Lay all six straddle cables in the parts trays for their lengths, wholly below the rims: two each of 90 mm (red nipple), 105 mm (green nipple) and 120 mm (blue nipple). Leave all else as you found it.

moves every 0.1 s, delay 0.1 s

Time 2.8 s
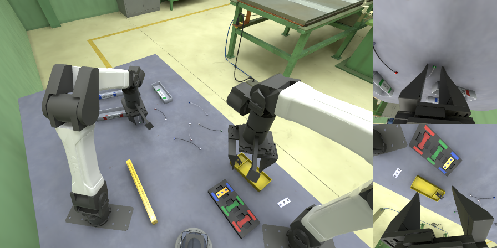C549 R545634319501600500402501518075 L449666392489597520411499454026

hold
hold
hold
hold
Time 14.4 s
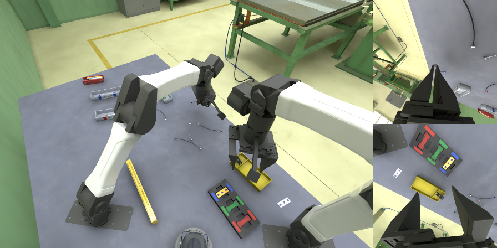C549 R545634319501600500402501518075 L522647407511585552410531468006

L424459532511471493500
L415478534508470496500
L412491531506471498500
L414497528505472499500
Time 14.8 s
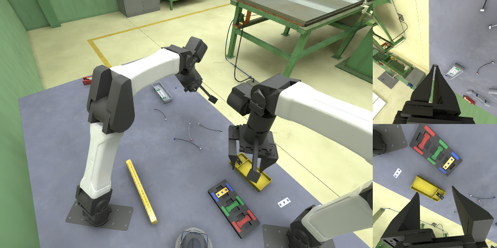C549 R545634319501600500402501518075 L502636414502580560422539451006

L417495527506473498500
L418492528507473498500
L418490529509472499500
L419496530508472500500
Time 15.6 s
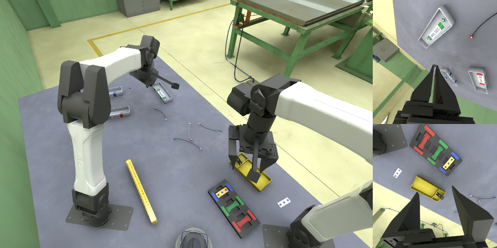C549 R545634319501600500402501518075 L456640428472577557453541422006

L414505532506473503500
L414508530505473504500
L416509527505474504500
L424508527506477504500
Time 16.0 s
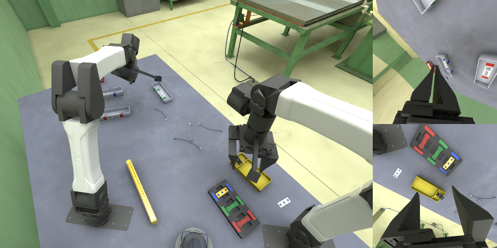C549 R545634319501600500402501518075 L433641436458574552472544414006

L434506528507480503500
L450506526507485503500
L464507523507489502500
L478506517
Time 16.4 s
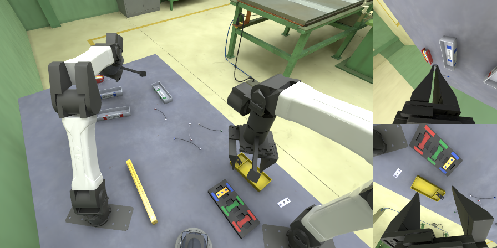C549 R545634319501600500402501518075 L415642442447571547486547413006

hold
hold
hold
hold
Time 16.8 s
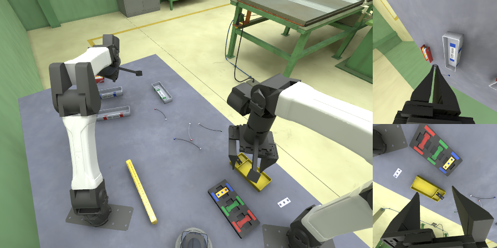C549 R545634319501600500402501518075 L412644443446570546489548413006

hold
hold
hold
hold
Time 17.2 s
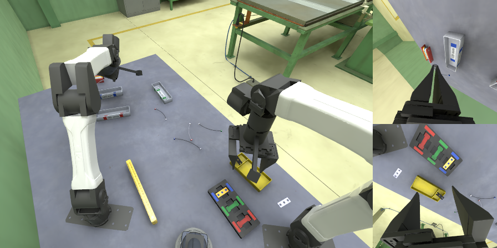C549 R545634319501600500402501518075 L412644443446570546489548413006

hold
hold
hold
hold
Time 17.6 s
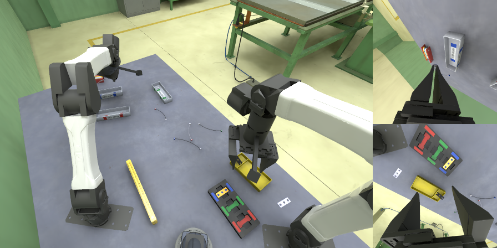C549 R545634319501600500402501518075 L412643443446570546489548413006

hold
hold
hold
hold
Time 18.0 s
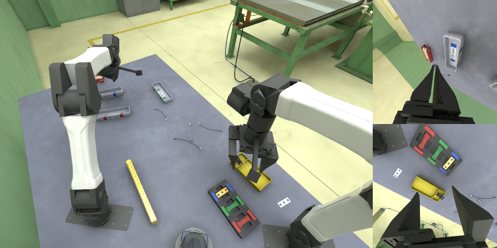C549 R545634319501600500402501518075 L412643443446570546489548413006

hold
hold
hold
hold
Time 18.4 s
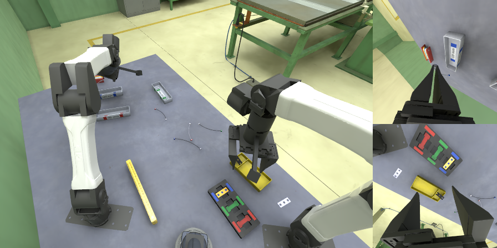C549 R545634319501600500402501518075 L412643443446570546489548413006

hold
hold
hold
hold
hold
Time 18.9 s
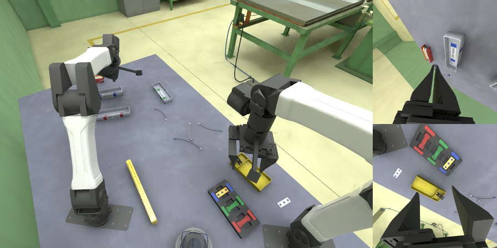C549 R545634319501600500402501518075 L412643443446570546489548413006

hold
hold
hold
hold
hold
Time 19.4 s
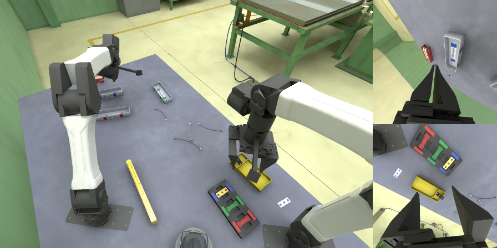C549 R545634319501600500402501518075 L412643443446570546489548413006

hold
hold
hold
hold
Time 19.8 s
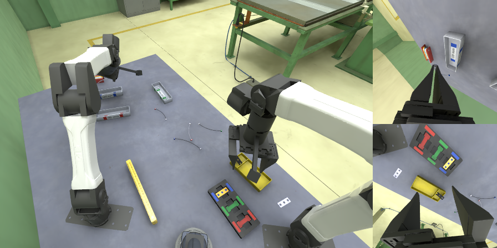C549 R545634319501600500402501518075 L412643443446570546489548413006

hold
hold
hold
hold
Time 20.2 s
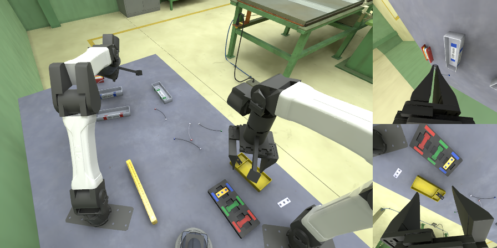C549 R545634319501600500402501518075 L412643443446570546489548413006

hold
hold
hold
hold
hold
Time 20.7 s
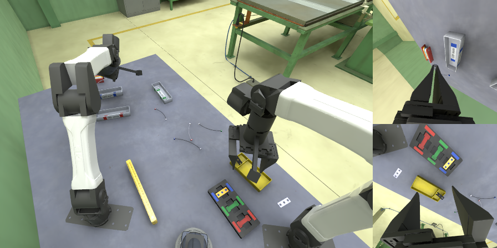C549 R545634319501600500402501518075 L412643443446570546489548413006

hold
hold
hold
hold
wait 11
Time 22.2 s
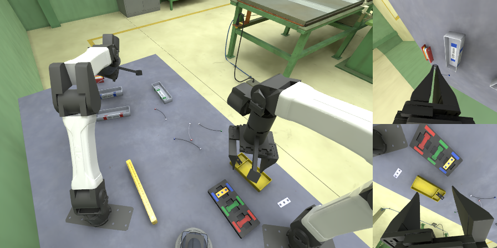C549 R545634319501600500402501518075 L412643443445570546489549413006

L495503507
L498514505499498501500
L501526502495499500500
L501539502492499500500
L500548502490499500500
L498550502490498500500
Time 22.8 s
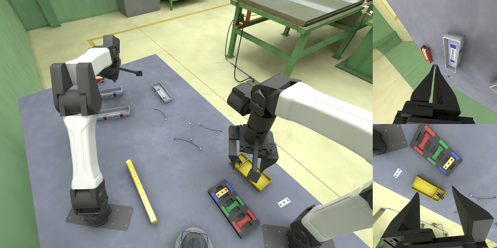C549 R545634319501600500402501518075 L413647444446571545488546412006

L497547500491498500500
L496539500492498500500
L496531500
L496524501496498500500
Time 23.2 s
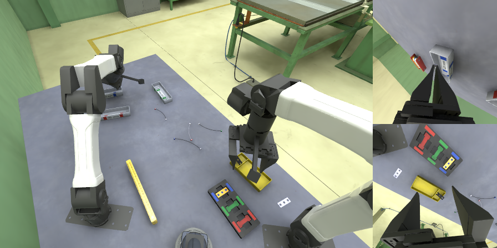C549 R545634319501600500402501518075 L412660444446575538489539409006

L497518501497498500510
L497514501498498501506
hold
hold
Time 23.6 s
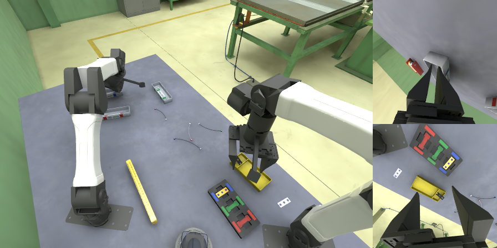C549 R545634319501600500402501518075 L412663444446576537489537408012

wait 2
L498485504504498501500
L499464507509499501500
L500453504510500502500
L503446499509503502500
L512441486503508501500
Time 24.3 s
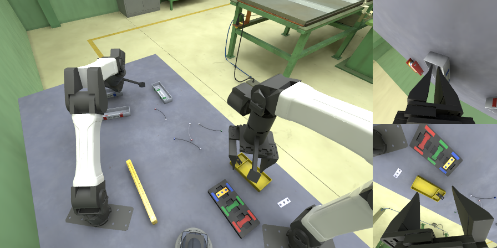C549 R545634319501600500402501518075 L413660444446575538489539409012

L523444472496514499500
L539453461490520498500
L555467451483524496504
L567481445479527496500
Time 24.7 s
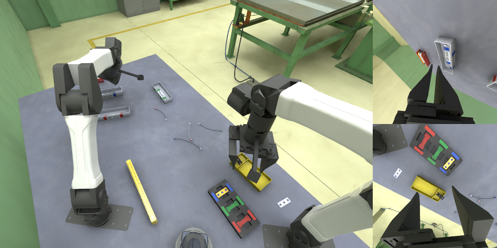C549 R545634319501600500402501518075 L418646439450575544479539410014

L572490444477528496505
L572491447478527496500
L569489451479526496503
L567494453479525496500
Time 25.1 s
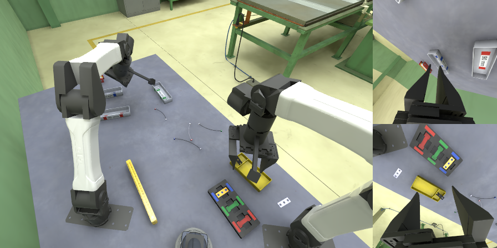C549 R545634319501600500402501518075 L437644428462583540459524412022

L566500454479524496500
L566504458481525496500
L566511460481525496500
L566520466483526496500
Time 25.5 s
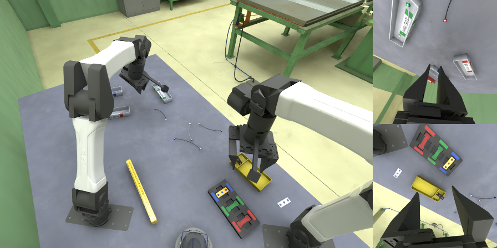C549 R545634319501600500402501518075 L456645417472590533441511420022

L563528474485526495503
L551543478486523496500
L536554479485519498500
L519553482486513500500
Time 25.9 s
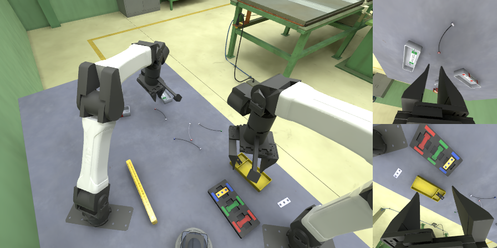C549 R545634319501600500402501518075 L471651410482595527426505433025

L508548485488509501500
L502537489
hold
hold
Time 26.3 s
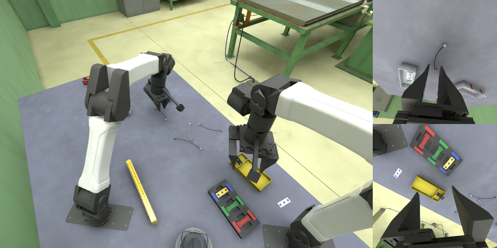C549 R545634319501600500402501518075 L472661406482596519422498437025

hold
L500519500498501500500
L498526500497500500500
L497530500496500500500
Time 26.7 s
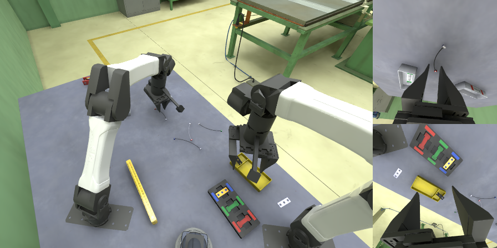C549 R545634319501600500402501518075 L472661407482596520422499438025

L498533499
L498531498
L498527498
L498523498497501500500
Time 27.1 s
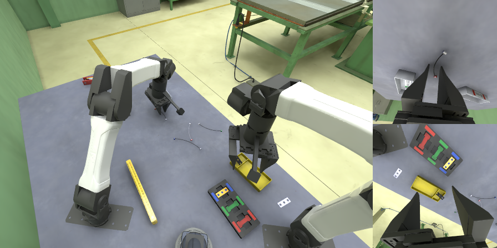C549 R545634319501600500402501518075 L472666407482597518422497437025

L498522498496501500475
L498523498
L497523497496500501500
hold
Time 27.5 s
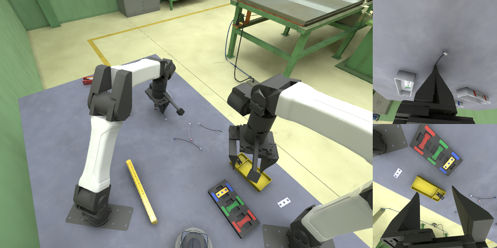C549 R545634319501600500402501518075 L472666407482597519422498438000

hold
hold
hold
hold
hold
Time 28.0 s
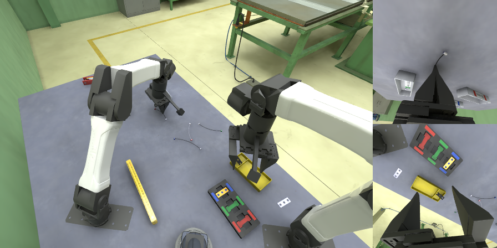C549 R545634319501600500402501518075 L472666407482597519422498438000

hold
hold
hold
hold
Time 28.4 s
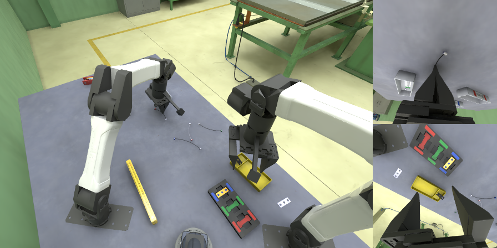C549 R545634319501600500402501518075 L472666407482597519422498438000

hold
hold
hold
hold
hold
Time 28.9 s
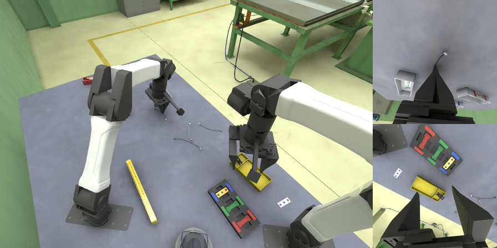C549 R545634319501600500402501518075 L472666407482597519422498438000

L498498498500500499500
L498474500503499498500
L494452499505493498500
L489432498507485499500
L481422498508478498500
L472423500509472498500
